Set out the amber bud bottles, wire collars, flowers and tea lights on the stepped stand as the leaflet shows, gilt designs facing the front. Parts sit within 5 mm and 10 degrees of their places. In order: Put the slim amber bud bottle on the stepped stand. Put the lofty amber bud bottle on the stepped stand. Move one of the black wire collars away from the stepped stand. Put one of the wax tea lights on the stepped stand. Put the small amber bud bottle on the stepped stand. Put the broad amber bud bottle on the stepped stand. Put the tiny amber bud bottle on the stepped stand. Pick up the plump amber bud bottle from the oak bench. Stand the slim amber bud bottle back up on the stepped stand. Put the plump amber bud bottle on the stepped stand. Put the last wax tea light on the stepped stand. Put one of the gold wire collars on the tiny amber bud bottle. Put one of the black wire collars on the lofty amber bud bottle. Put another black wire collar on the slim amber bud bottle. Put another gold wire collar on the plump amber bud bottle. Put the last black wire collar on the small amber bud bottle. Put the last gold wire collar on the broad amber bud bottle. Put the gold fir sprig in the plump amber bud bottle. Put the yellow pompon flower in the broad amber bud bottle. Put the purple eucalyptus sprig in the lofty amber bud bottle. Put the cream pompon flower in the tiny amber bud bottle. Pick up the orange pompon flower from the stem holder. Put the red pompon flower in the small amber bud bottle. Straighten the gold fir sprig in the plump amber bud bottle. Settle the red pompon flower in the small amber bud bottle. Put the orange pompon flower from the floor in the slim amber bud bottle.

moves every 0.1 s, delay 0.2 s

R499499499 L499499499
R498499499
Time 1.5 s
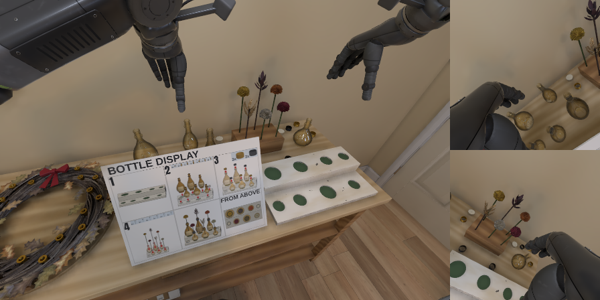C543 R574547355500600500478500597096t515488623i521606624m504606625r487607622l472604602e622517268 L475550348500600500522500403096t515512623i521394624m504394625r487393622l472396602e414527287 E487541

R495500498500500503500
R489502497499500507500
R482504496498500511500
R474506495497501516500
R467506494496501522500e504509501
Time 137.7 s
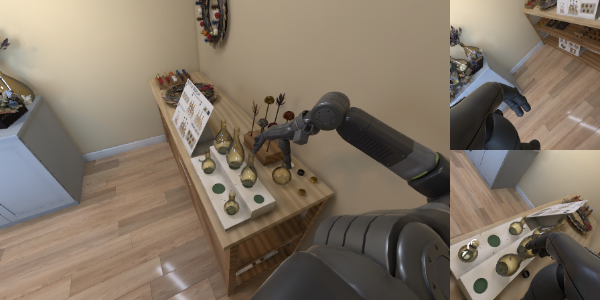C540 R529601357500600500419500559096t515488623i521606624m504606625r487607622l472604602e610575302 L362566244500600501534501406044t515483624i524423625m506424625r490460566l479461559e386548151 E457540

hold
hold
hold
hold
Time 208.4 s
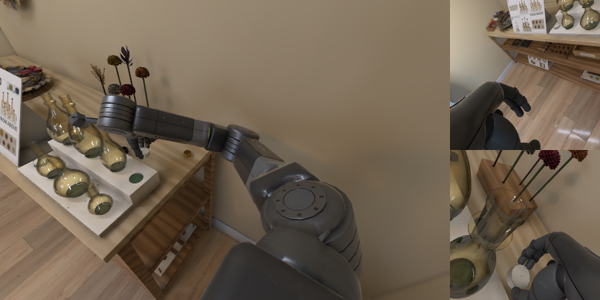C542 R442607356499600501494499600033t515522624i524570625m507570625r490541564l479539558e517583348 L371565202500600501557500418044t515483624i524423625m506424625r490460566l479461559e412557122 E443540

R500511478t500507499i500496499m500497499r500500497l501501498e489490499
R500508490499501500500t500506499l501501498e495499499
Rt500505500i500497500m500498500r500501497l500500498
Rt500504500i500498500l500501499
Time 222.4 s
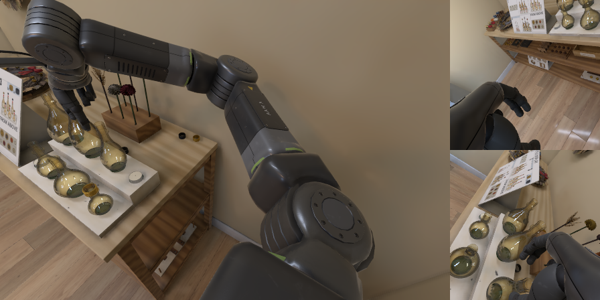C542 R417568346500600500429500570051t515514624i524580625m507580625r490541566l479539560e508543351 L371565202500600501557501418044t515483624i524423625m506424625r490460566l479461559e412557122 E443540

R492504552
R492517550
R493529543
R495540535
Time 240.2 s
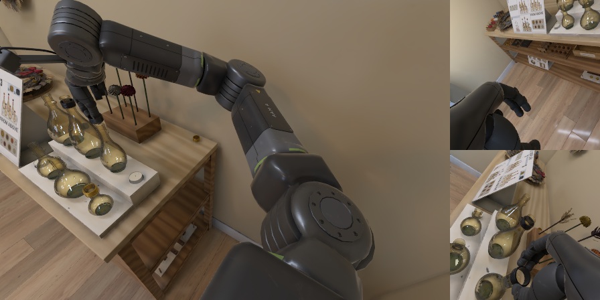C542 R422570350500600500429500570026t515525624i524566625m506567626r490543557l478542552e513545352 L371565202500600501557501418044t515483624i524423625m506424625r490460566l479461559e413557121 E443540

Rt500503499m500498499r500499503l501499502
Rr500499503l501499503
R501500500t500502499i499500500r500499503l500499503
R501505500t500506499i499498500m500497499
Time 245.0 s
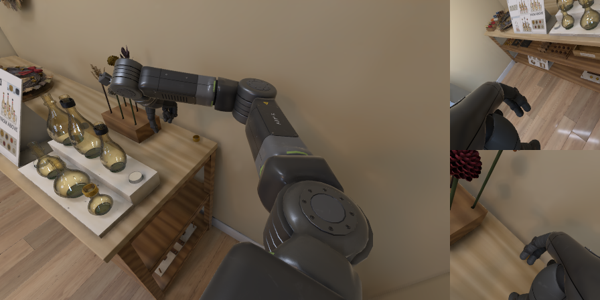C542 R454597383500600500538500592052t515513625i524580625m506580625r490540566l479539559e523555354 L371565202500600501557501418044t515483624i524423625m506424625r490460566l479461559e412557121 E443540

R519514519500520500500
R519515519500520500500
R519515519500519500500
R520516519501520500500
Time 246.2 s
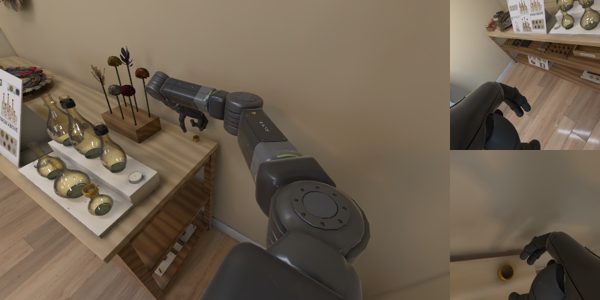C542 R477617407500600500594500533052t515513625i524580625m506580625r490540566l479539559e517564353 L371565202500600501557501418044t515483624i524423625m506424625r490460566l479461559e412557121 E443540

hold
R501499499
hold
hold
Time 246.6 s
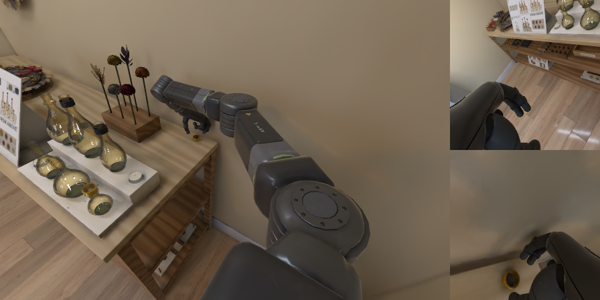C542 R479621409500600500597500526052t515513625i524580625m506580625r490540566l479539559e515564352 L371564202500600501557500418044t515483624i524423625m506424625r490460566l479461559e412557121 E443540

R501508500
R502516500
R502519500
R501515500
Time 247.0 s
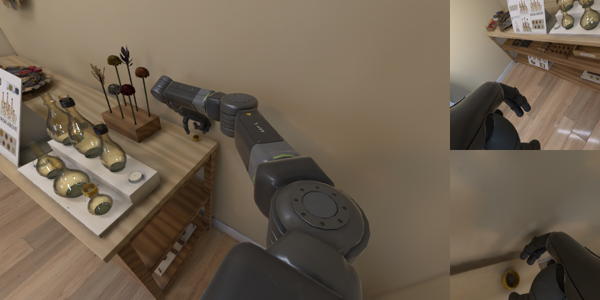C542 R479622409500600500596500526052t515513625i524580625m506580625r490540566l479539559e514565352 L371565202500600501557501418044t515483624i524423625m506424625r490460566l479461559e412557121 E443540

R501510499
hold
hold
Rt500503500i500497500m500497500
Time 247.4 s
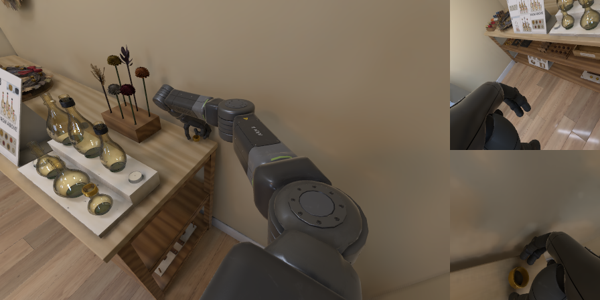C542 R479629409500600500596500526052t515513625i524580625m506580625r490540566l479539559e514568351 L371565202500600501557500418044t515483624i524423625m506424625r490460566l479461559e412557121 E443540

Rt500509500i500492500m500492500
Rt500512500i500488500m500488500
Rt500503500i500499500m500499500
Rt501515497i499493499m500493498r500500499l500500499
Rt500502500i500497500m500497500r500500501l500500501
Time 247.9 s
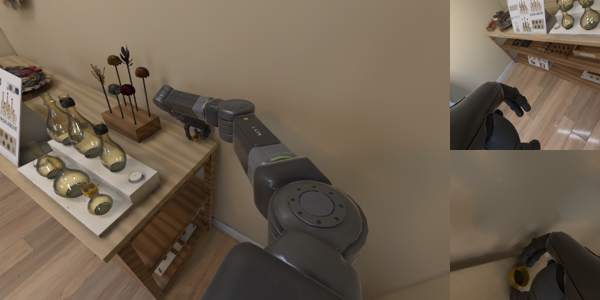C542 R479629409500600500596500526038t515520625i524573625m506573625r490540566l479539559e514568351 L371565202500600501557500418044t515483624i524423625m506424625r490460566l479461559e412557121 E443540

Rt501508498i500495499m500495499r499500500l501500500
Rt502518494i499490497m500491497r500500498l501501498
Rt504533487i498484495m499486494r500500497l501500497
Rt503531488r500500497
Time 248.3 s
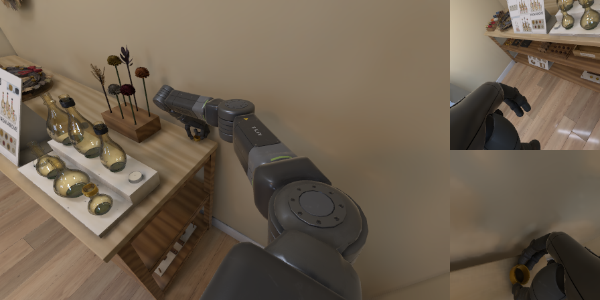C542 R479629409500600500596500526028t515526624i523570625m506569625r490540566l479539560e514568351 L371565202500600501557500418044t515483624i524423625m506424625r490460566l479461559e412557121 E443540

Rt503532487i498482495m499484494r500500497l500500498
Rt503530488r500500497l500500498
Rt503527490i499484496m500486496l501500498
Rt502523492i499487497m501489497r500500497l501501498
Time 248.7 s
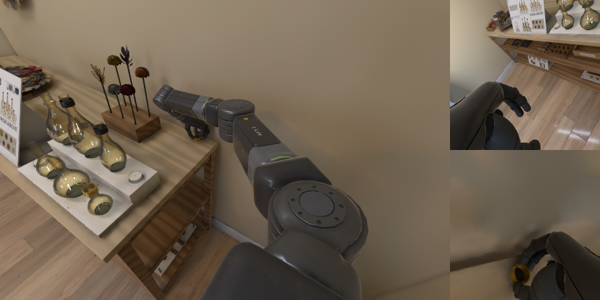C542 R479629409500600500596500526024t515529623i523569625m505567624r490540562l479539557e514568351 L371565202500600501557500418044t515483624i524423625m506424625r490460566l479461559e412557121 E443540

Rt501517495i499490498m501492498l500501498
Rt501512497i499493499m501495498r500501497l500500498
R500499500t501508498i499495499m500496499l500500498
Rt500505499i499497499m500498499l500501498
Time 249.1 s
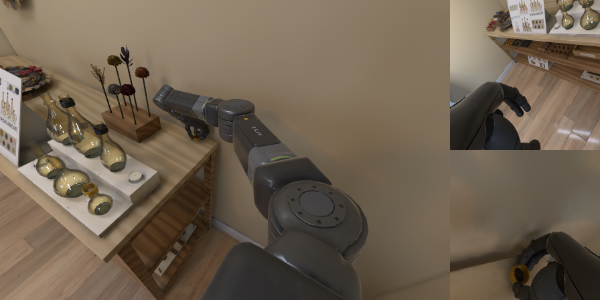C542 R479629409500600500596500526025t515528624i524569625m506567625r490540559l479540554e514568352 L371565202500600501557500418044t515483624i524423625m506424625r490460566l479461559e412557121 E443540

R500499499t500503499m500499499r499501499
Rt500505499r499502499
Rt501510498i500495499m500496499
Rt502516496i499493499m500494498
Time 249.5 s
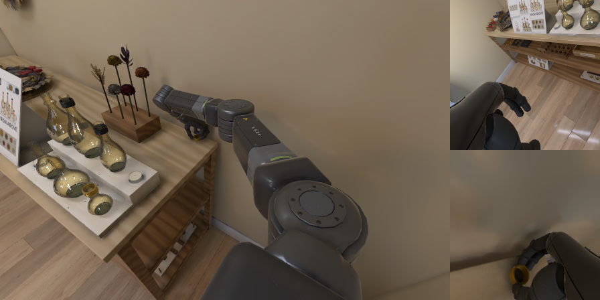C542 R479629409500600500596500526027t515527624i523569625m506568625r490541557l479541552e513568351 L371565202500600501557500418044t515483624i524423625m506424625r490460566l479461559e412557121 E443540

R501492500t502521494i499490498m500491497
R501479500t502519494
R496466495500496500500t502517495i499489497l500501500
R487457487500491500500t501515496i499490498m499492498
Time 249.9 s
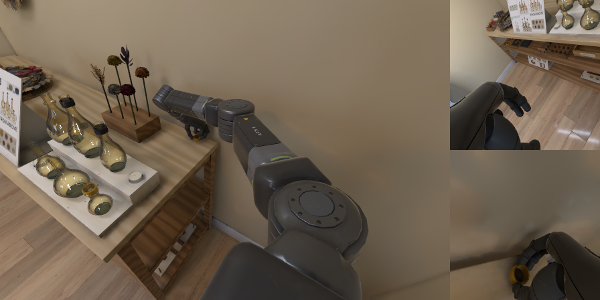C542 R479629409500600500596500526025t515528624i523569625m507568625r490543556l478541551e514568352 L371565202500600501557500418044t515483624i524423625m506424625r490460566l479461559e412557121 E443540

R477454478500486500500t501513496i499491498m499493498
R472456473500482500500t501512497i499492498e505482502
R469459470500480500500t501510498i499493499m500495499r500500499e501479501
R468461469500479500500t501508498i499494499m500496499e498474500
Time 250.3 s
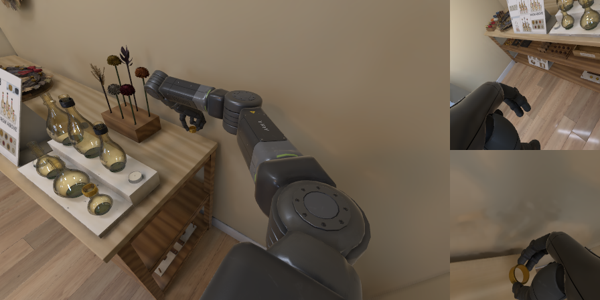C542 R474613405500600500593500537025t515528624i524569625m506567625r490543556l478542551e517562353 L371564202500600501557500418044t515483624i524423625m506424625r490460566l479461559e412557121 E443540

R468461470500479500500t501508498i499495499m500497499e493472499
R468461470500479500500t501506499i499496499m500498499e491471497
R468461470499480500500t501504499i500497499r500500501l501499501e489472495
R468462469499480500500r500500502e488468493
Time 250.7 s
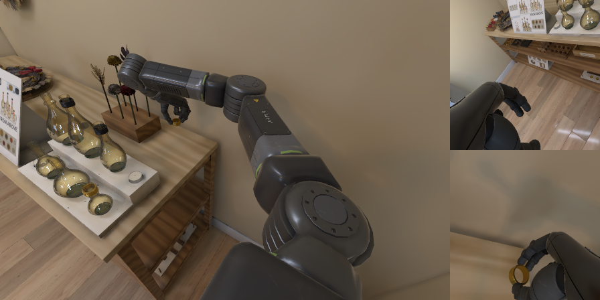C542 R461597392500600501578500562026t515527624i524569626m506567625r490543556l478542551e516552353 L371565202500600500557500418044t515483624i524423625m506424625r490460566l479461559e412557121 E443540

R467466468500479500500r500499502l501499502e485466492
R467467469500479500500t501509498i499496499e486462488
R467471469500480500500t501513497i499495499m500496499l500501500e485464486
R467472469500480500500t501514497i499494499m500495499r500501498l500501499e486465484
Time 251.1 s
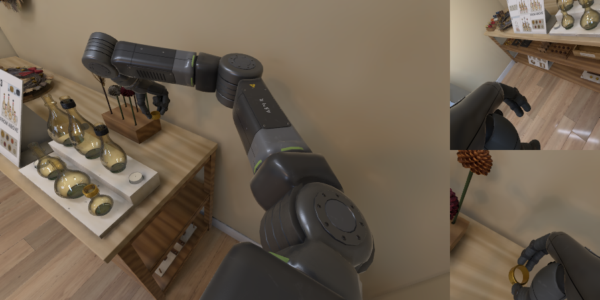C542 R447583380500600500557500582027t515526624i524568625m506567625r490542558l479541552e511540351 L371565202500600501557500418044t515483624i524423625m506424625r490460566l479461559e412557121 E443539

R466475467500479500500i499493499e484472484
R466477467499479500500t501511497l500500499e482482486
R466480467499480501500t500509498i499493498m500495498l500500499e483489488
R466484468500480501500t500506499i499495499m500497499e481492488
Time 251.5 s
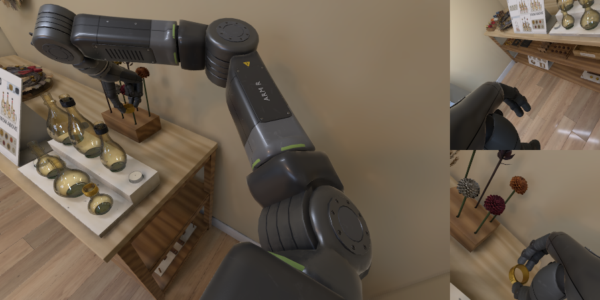C542 R434571367500600501531499595026t516528624i524569626m506567625r490543557l478542552e505525344 L371565202500600501557501418044t515483624i524423625m506424625r490460566l479461559e413557122 E443540

R465486467500479501500t500504499i500496499m500498499l501500500e480493487
R464489466500479500500t500503499i500497499r500500501l501499501e479495486
R465492467500480500500t500503499i500498499r500499503l501499502e480496486
R466498468500480501500m500499500l500499503e479499487
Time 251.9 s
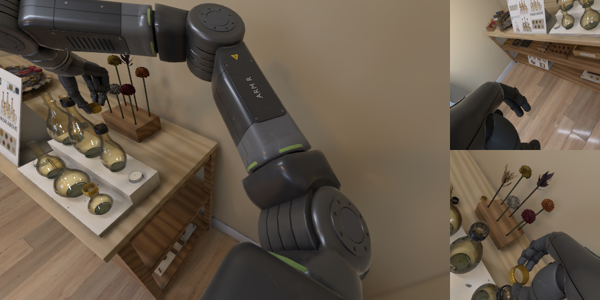C542 R419565354500600500502500600026t515526624i523569626m506567625r490543556l478542551e497521339 L371565202500600501557500418044t515483624i524423625m506424625r490460566l479461559e413557122 E443540

R468507470500479501500t501509498i499496499m500498499e482505491
R471520472500479501500t501514497i499494499m500495499l501500500e482515496
R476534477499481500500t501517496i499492499m500493498r500501498l500501498
R484546484499484501500
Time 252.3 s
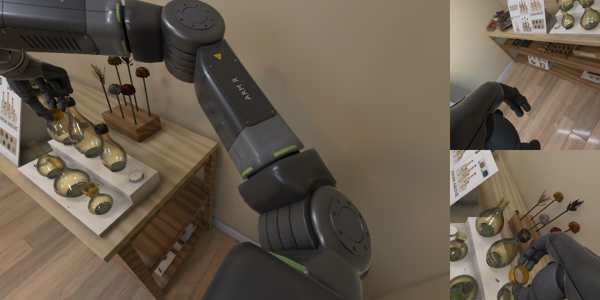C542 R404564341500600501474500596027t515526624i524569625m506567625r490542559l478541554e489521334 L371565202500600501557501418044t515483624i524423625m506424625r490460566l479461559e413557122 E443540

R492546492500488501500t501513496r500501498
R498537497500493501500t501509498i499493498m500495498r500501498l500500499
R501522499500497501500t501506499i499495499m500496499
R502509500t501505499i499496499m500498499
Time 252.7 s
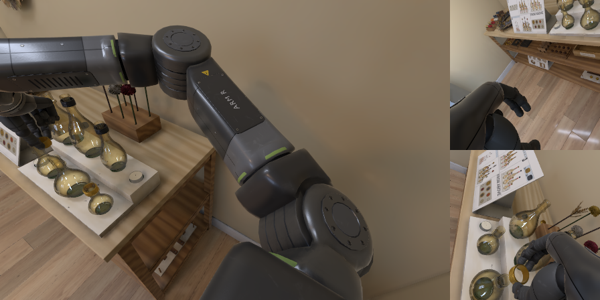C542 R397581333500600500452500588025t515528624i524569626m506567625r490543557l478542552e485531336 L372565202500600501557500418044t515483624i524423625m506424625r490460566l479461559e413557122 E443540

Rt500504499i500497499r500499501l501500501
Rt500503499i500498499m500499499r500499503l501499502
Rt500502500m500499500r500498504l501499503
Rt501506499i499497500m500498500
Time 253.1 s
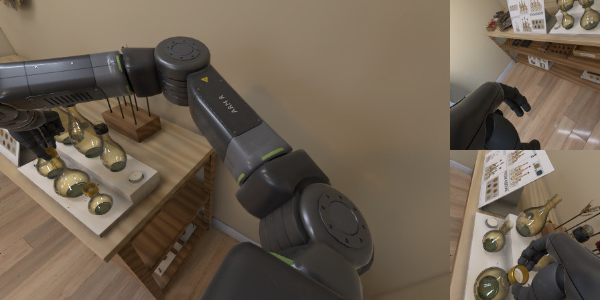C542 R396587333500600500450500586027t515526624i523568626m506567625r490543556l478541551e485534337 L372564202500600501557501418044t515483624i524423625m506424625r490460566l479461559e413557122 E443540

Rt501511497i499495499m500496499r500500501l500500501
R502499501t501515496i499494499m500495498r500501498l500501499
Rt501510498l500501498
Rt501508499i500495499m500496499r499501497
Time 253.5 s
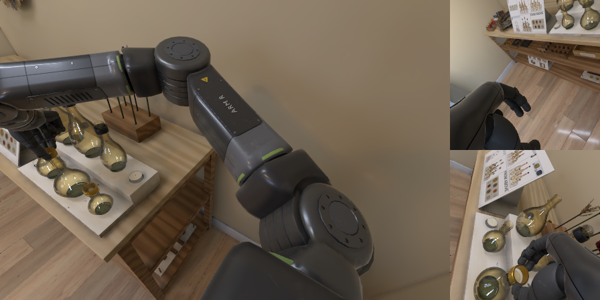C542 R396587333500600500450500586026t515526624i523569626m506567625r490541560l479540554e485534337 L371565202500600501557500418044t515483624i524423625m506424625r490460566l479461559e413557122 E443540

Rl500500498
Rt500507498m500497499
Rt500505499i499497499m500498499
R501500501t500503499m500499499r500500501l501500501
